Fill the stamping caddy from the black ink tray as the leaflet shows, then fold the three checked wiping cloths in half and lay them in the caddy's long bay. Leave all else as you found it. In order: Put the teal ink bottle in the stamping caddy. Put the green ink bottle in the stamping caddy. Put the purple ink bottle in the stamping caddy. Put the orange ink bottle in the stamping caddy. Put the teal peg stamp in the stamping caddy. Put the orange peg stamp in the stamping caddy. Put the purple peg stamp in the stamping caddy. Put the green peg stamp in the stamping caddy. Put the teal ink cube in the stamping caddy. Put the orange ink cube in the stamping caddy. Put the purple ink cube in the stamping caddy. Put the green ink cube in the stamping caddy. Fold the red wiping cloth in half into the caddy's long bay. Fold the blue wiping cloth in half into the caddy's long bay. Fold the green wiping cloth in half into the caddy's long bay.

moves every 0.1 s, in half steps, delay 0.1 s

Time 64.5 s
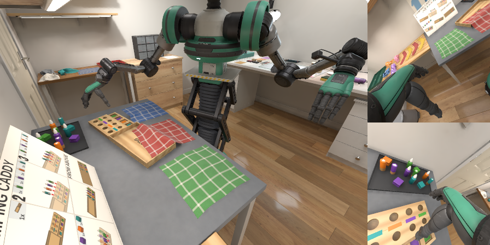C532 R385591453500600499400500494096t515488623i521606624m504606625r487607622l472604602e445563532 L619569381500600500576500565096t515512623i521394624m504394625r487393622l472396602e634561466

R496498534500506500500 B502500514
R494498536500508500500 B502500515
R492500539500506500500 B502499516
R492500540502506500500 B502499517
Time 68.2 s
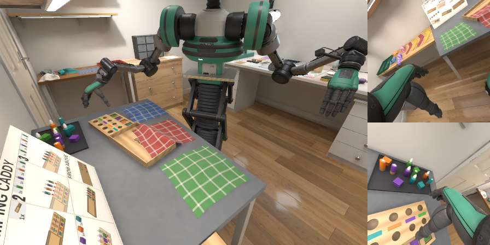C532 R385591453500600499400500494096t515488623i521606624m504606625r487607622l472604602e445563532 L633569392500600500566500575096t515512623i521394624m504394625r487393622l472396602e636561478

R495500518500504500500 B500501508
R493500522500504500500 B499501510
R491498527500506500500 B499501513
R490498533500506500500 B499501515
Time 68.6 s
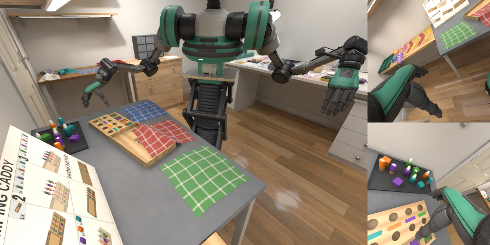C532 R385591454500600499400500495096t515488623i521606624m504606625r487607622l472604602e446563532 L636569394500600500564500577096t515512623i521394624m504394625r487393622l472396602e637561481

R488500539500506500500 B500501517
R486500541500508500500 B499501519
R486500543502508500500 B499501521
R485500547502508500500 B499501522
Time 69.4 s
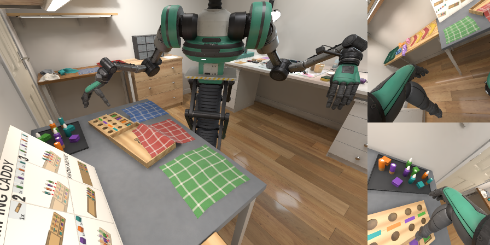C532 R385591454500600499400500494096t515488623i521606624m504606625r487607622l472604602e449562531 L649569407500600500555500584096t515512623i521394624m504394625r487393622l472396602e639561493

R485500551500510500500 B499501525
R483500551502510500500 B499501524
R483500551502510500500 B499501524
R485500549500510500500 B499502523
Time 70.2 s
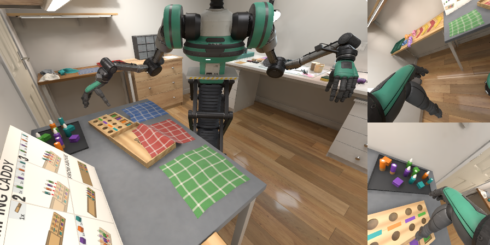C532 R386591454500600499400500494096t515488623i521606624m504606625r487607622l472604602e452562529 L660569422500600500544500590096t515512623i521394624m504394625r487393622l472396602e639561506

R490502531502506500500 B499501515
R493500526502504500500 B500501512
R493500520500504500500 B500501510
R495498514 B500500508
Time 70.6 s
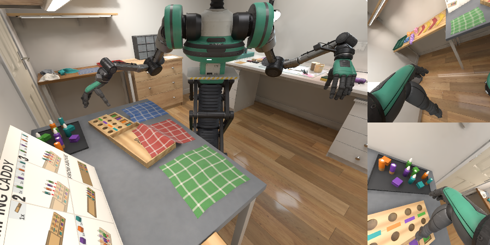C532 R385591454500600499400500494096t515488623i521606624m504606625r487607622l472604602e453561528 L663569427500600500540500592096t515512623i521394624m504394625r487393622l472396602e639561510

R496498508 B500500505
R498500506
R498500506500502500500 B500500502
R499500510 B500500504
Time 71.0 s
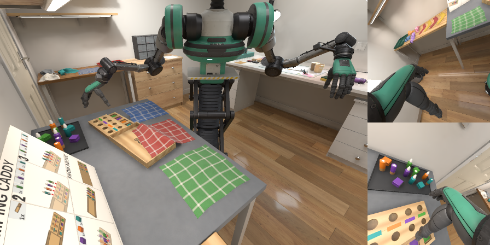C532 R385591453500600499400500494096t515488623i521606624m504606625r487607622l472604602e454561528 L665569429500600500538500592096t515512623i521394624m504394625r487393622l472396602e639561511

R497500518500504500500 B500500508
R495500526500506500500 B500499511
R494498534500506500500 B500498514
R492500540500506500500 B501498517
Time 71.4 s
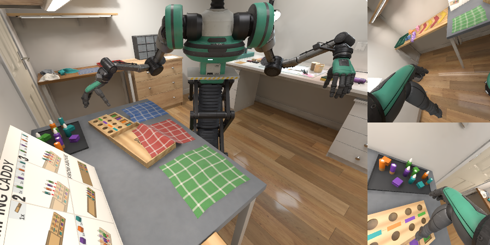C532 R386591454500600499400500495096t515488623i521606624m504606625r487607622l472604602e455561528 L666569432500600500536500593096t515512623i521394624m504394625r487393622l472396602e639561513

R490500545500508500500 B501499520
R493500546502508500500 B501499521
R493498550502510500500e520490527 B501499522
R491498555500510500500e520490529 B501498523
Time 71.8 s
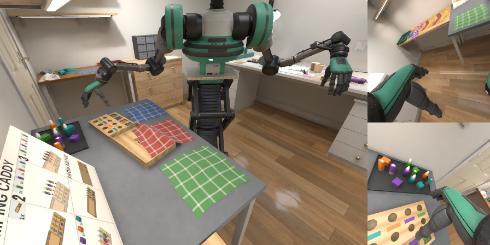C532 R385591454500600499400500494096t515488623i521606624m504606625r487607622l472604602e457559527 L669569439500600500531500595096t515512623i521394624m504394625r487393622l472396602e636561520

R491500553500510500500e524492527 B501498524
R491500553500508500500 B501498523
R491498549500508500500 B501498521
R492500544500508500500 B501498519
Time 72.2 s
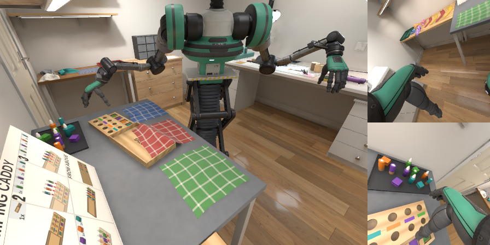C532 R385591454500600499400500495096t515488623i521606624m504606625r487607622l472604602e458558526 L671569446500600500525500597096t515512623i521394624m504394625r487393622l472396602e634561524

R494500538500508500500 B501499518
R496500532502506500500 B501499515
R495498524502504502500 B500499512
R497500518 B500499508
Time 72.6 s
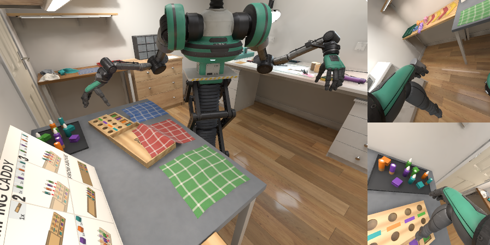C532 R385591454500600499400500495096t515488623i521606624m504606625r487607622l472604602e460557525 L673569453500600500519500598096t515512623i521394624m504394625r487393622l472396602e632561529

R497500510500502500500 B500500504
hold
hold
hold
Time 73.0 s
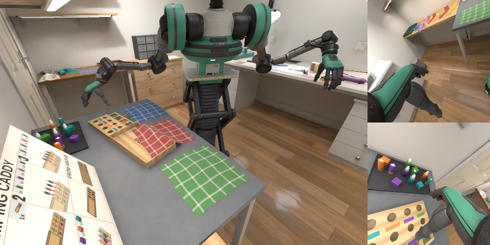C532 R385591454500600499400500495096t515488623i521606624m504606625r487607622l472604602e460557524 L673569455500600500518500598096t515512623i521394624m504394625r487393622l472396602e631561530

hold
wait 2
Ri501500500m501500500r500492501l500499501
Ri502500500r500462496l502480507
Rm502500500r502437471l505448499
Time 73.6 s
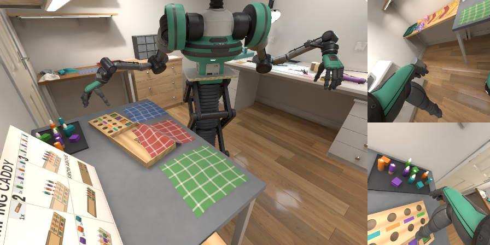C532 R385591454500600499400500495096t515488623i522606624m504606625r488602622l472603603e460557524 L673569455500600500518500598096t515512623i521394624m504394625r487393622l472396602e631561530

Ri502500500m502500500r502445450l507437471
Rr502472451l505457452
Rr501495472
Rl501500484
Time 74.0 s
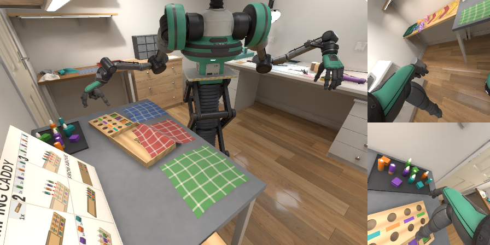C532 R385591454500600499400500495096t515488623i524605624m506606625r489540572l479537570e460557524 L673569455500600500518500598096t515512623i521394624m504394625r487393622l472396602e631561530

Rr500501497l501500498
R498500498500502500500t500505501i500491501m500494500r500500498l500500497
R492500492500506500500t500511501i500486501m500488500l500501497
R483502487500510500500t500511501i500486500m500488500
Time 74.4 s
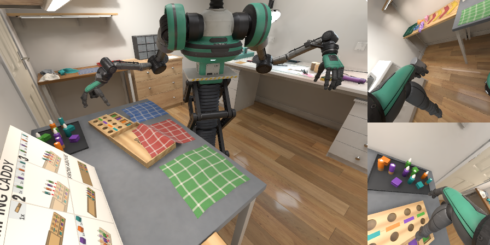C532 R385591454500600499400500496096t515490624i524600625m506603625r490540567l479538561e459558523 L673569455500600500518500598096t515512623i521394624m504394625r487393622l472396602e631561530

R477504479500516500500t500513500i500489500m500488500
R468506474500522500500t500512500i500488500m500488500
R462508466500526500500t500513500i500488500m500488500
R456506462500530500500t500512500i500495500m500489500
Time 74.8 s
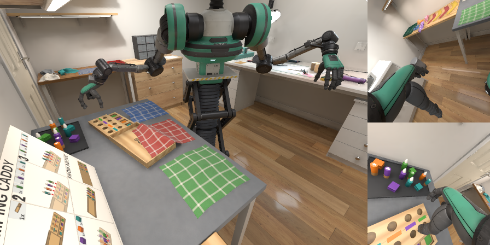C532 R380592450500600499400500506068t515504624i524586625m506589625r490540566l479539560e455560518 L673569455500600500518500598096t515512623i521394624m504394625r487393622l472396602e631561530

R454506461502532500500t500504500i500496500m500495500
R454506459502532502500t500503500m500496500
R454508459500532502500t500501500m500499500e454496430
R452508461500532502500t500511499i499494499m500494499r500500498l500500498
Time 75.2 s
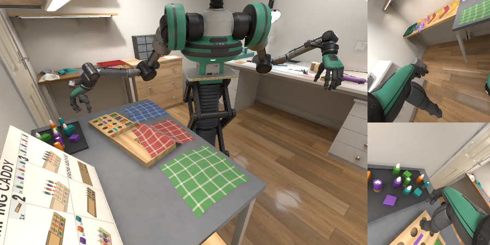C532 R370594441500600500405500531050t515514624i524578625m506579625r490540566l479539560e443561500 L673569455500600500518500598096t515512623i521394624m504394625r487393622l472396602e631561530

R452508461500532500500t500501500i500499500m500499500r501500500l500500499
R454506461500530500500t500499500i500501500r500500501l501500500
R456506460500530502500t500496501r500500501l500500501
R462506466500526502500l500500501
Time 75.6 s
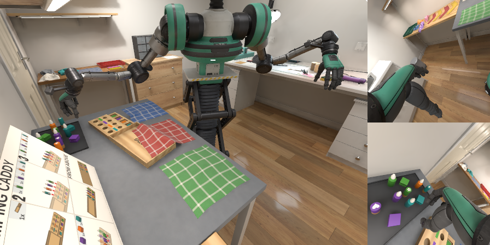C532 R361595434501600500413501549044t515517624i523576625m506577625r490540566l479539559e437559488 L673569455500600500518500598096t515512623i521394624m504394625r487393622l472396602e631561530

R468504472500522502500
R477502479500516500500
R483500485500512500500
R489500491500508500500
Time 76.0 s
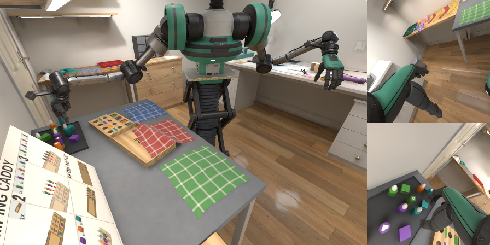C532 R353596428501600500423500564047t515516625i524577625m506577625r490540566l478539560e431554474 L673569454500600500518500598096t515512623i521394624m504394625r487393622l472396602e631561530

hold
hold
hold
R498508502
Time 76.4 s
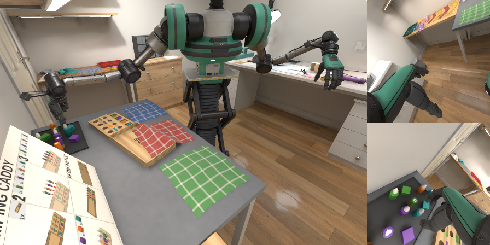C532 R352596427500600500425500566047t515516625i524577625m506577625r490540566l478539560e431554472 L673569455500600500518500598096t515512623i521394624m504394625r487393622l472396602e631561530

R496518502
R494528504
R494534504
R496534502
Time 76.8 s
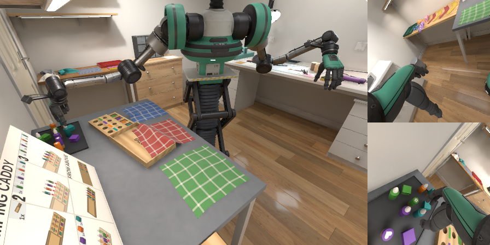C532 R351602428501600500425500566047t515516625i524577625m506577625r490540566l478539560e431554472 L673569455500600500518500598096t515512623i521394624m504394625r487393622l472396602e631561530

R500532500
R500532500
R500532500
R500526500
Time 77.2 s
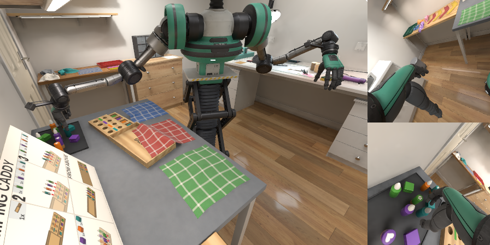C532 R351608427501600500425500566047t515516625i524577625m506577625r490540566l478539560e432555470 L673569455500600500518500598096t515512623i521394624m504394625r487393622l472396602e631561530

R500518500
R500510500
hold
hold
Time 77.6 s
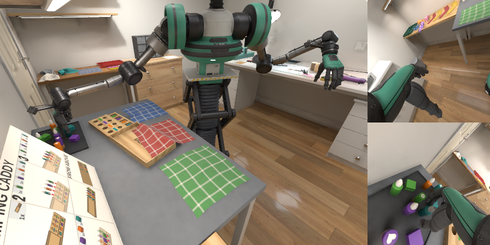C532 R351611427500600500425500566047t515516625i524577625m506577625r490540566l478539560e433556470 L673569455500600500518500598096t515512623i521394624m504394625r487393622l472396602e631561530

hold
Rt500506499i500495500m500495500
hold
Rt500506499m500495500
Rt500504500i500495500m500495500
Rm500495500
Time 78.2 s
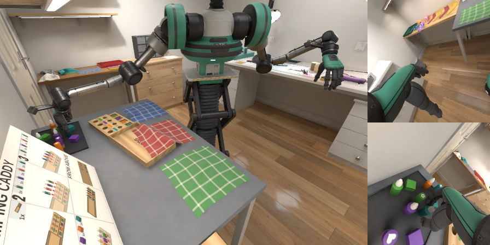C532 R351611427500600500425500566036t515522624i524573625m506572625r490540566l478539560e433556470 L673569455500600500518500598096t515512623i521394624m504394625r487393622l472396602e631561530

Rt500503500i500495500m500495500
Rt500503500i500495500m500495500
Rt500504500m500495500
Ri500495500m500495500
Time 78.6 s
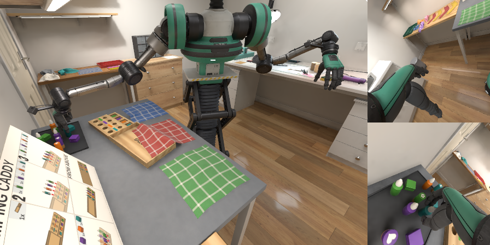C532 R351611427500600500425500566026t515525624i524566625m506566625r490540566l478539560e433556470 L673569455500600500518500598096t515512623i521394624m504394625r487393622l472396602e631561530

Rt500504500i500495500m500495500
Rt500499500i500495500m500500499
Ri500495500m500501500
Rt500501500i500499500m500499500
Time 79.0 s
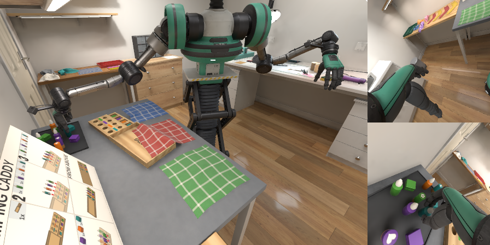C532 R351611427500600500425500566021t515526625i524562625m506563626r490540566l478539560e433556470 L673569455500600500518500598096t515512623i521394624m504394625r487393622l472396602e631561530

Rt500509498i499498499m500495499r500500499l501500499
Rt501514497i499496498m500493498r500500497l501500497
Rt500511497
Rt500512497i499495498m500493497r500500497
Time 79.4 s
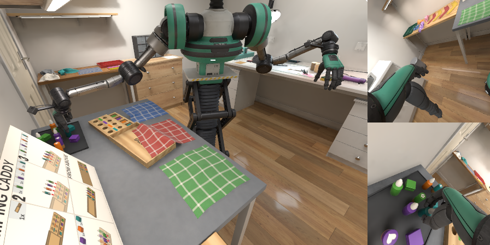C532 R351611427500600500425500566018t516528624i523560625m506563626r490540564l479539558e433556470 L673569455500600500518500598096t515512623i521394624m504394625r487393622l472396602e631561530

R500494500r500500497l501500497
R500482500
R500470500m499493497r500500497
R500460500r500500497l500500498e491490515
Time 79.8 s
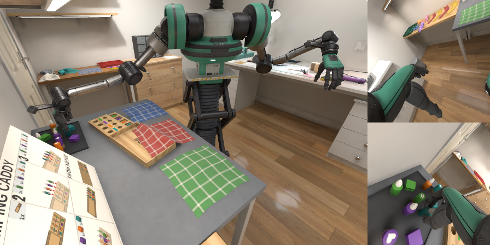C532 R351610427500600500425500566018t515528624i523560625m507563625r490540561l479539555e433555470 L673569454500600500518500598096t515512623i521394624m504394625r487393622l472396602e631561530

R508456502500498500500e495496520
R522460505500496500500e504506528
R543472510500494500500t501512497m500493497r500501498l500501498
R563482513500490500500t501514496i500495498m500492497
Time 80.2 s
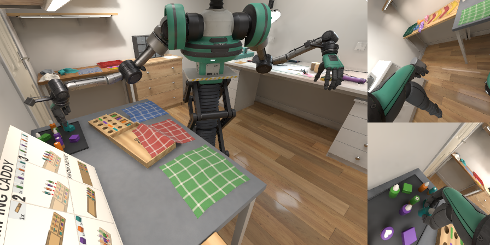C532 R354601428500600500423500564018t515528624i523559625m506563625r490540559l479539553e433556476 L673569454500600500518500598096t515512623i521394624m504394625r487393622l472396602e631561530

R577490514500486498500t501516495i499494498m500491496
R583496511502480498500r499501499l500501499
R582500505502474496500
R582504499502470494500r499501499e529516552
